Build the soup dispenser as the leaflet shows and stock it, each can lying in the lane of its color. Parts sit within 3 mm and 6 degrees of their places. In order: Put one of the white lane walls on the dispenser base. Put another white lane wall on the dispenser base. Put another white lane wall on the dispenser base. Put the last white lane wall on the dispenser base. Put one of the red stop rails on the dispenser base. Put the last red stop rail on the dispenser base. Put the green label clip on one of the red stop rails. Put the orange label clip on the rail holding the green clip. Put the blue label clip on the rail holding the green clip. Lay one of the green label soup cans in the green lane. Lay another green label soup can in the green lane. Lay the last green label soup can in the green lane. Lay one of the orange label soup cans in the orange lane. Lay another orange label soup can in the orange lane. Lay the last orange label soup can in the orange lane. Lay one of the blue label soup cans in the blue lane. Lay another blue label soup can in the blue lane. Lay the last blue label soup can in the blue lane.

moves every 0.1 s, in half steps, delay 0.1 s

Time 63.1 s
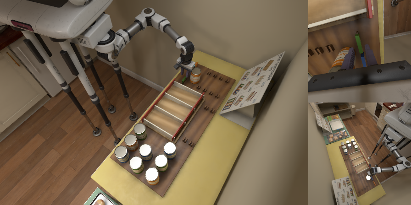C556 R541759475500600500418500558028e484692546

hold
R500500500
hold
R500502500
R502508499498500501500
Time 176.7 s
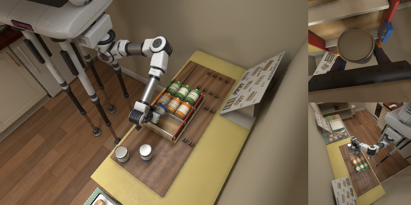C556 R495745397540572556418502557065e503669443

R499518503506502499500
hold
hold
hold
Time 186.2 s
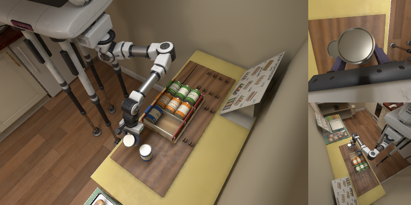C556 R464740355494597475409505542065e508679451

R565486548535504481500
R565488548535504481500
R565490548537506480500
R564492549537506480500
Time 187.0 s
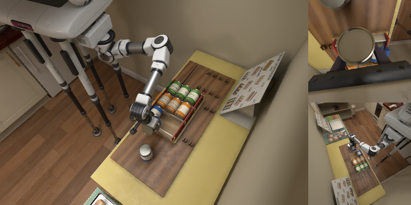C556 R490737375520595524414505551065e504668446

R563506548537504480500
R562512546535506481500
R555524543535506481500
R547534536533504482500
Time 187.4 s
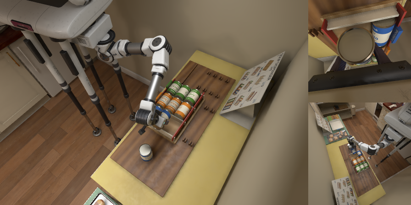C556 R503739385533582546417503556065e502668443

R528540521525504486500
R512536509516502491500
R504522503
hold
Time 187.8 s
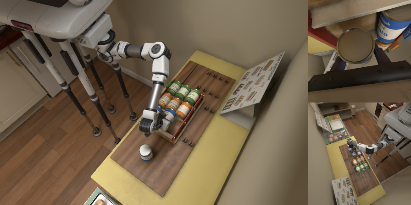C556 R508747388541571558418500557065e501673437

hold
hold
R498504501
R498512501
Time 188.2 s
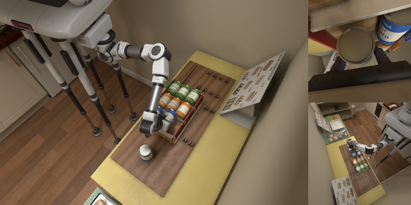C556 R508747388541571558418501557065e501673437

R498522501
R499530498
R499534498
R500534500
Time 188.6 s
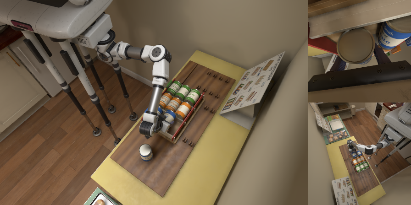C556 R508753388541571558418501557065e502676436

R500526500
R500518500e496500493
R500506500500502500500e494492494
Re496494497
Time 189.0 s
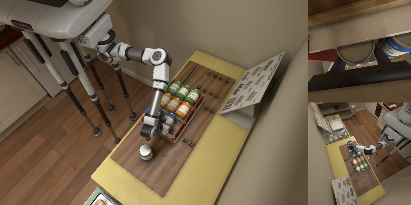C556 R508758388541571557418501557065e501677435

hold
hold
R498502501500500500510
R498502501500500500504
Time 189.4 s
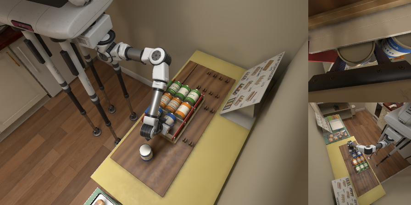C556 R508758389541571557418501558065e501677435

hold
R500502500
R500498500
R492482507
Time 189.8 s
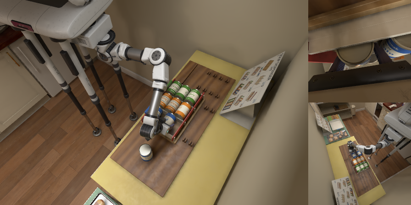C556 R508758389541571557418501558069e501677435

R485466510
R482466512
R483478511
R487484509
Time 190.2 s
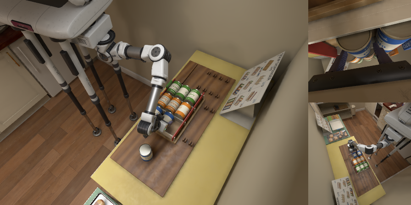C556 R504752391541571557419501558069e501673437

R490484508
R494482506
R496482502
hold
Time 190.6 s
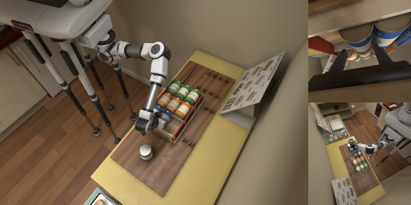C556 R503749392541571557419501558069e501671439

R500496500
hold
hold
R497482495500504500500
R493466483502510499517
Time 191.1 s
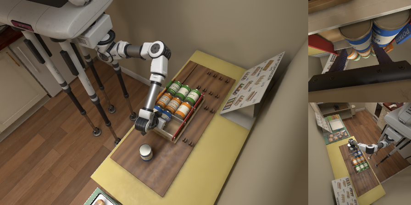C556 R503747392542571557419501559069e501670439

R479462457502522499500
R468468433503532496500
R462474418503536496500
R459480413502538495500
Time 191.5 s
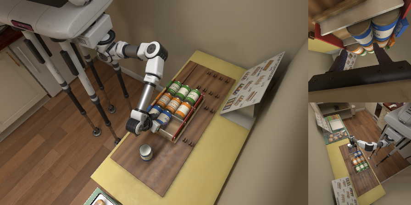C556 R497740380553569548432501574080e495667431

R456486412502540495500
R456488412503540496500
R456492412503540496500
R455496410503540496500
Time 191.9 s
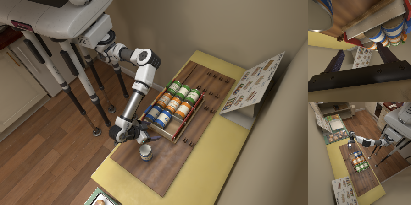C556 R487737361567567532456501590086e486667419

R456502412503540496500
R459508417503536496500
R470522441501528497500
R483532468499516498500
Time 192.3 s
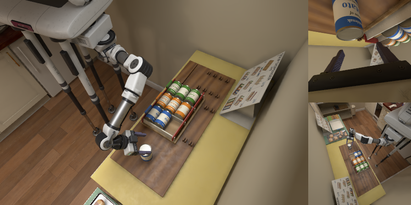C556 R479739345575565516479500598086e477670410

R496524489499508498500
hold
hold
hold
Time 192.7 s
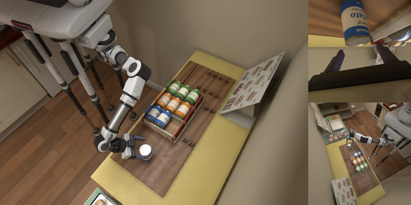C556 R478742344576564513483500598086e477672409

R501512502498500501500
R501528502
R500552500
R498570501501500502500
R498570501
